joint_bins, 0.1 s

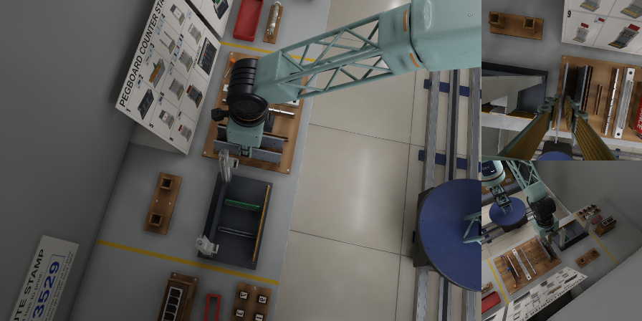R joints -4 65 66 0 49 3, 1020 72 99, -1 0 -100, 1 -100 0, 16. Torso joints 262. Camera 958 441 1096, 7 -31 -95, -98 -22 0

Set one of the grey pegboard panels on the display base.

128 128 128 128 127 128 24 128
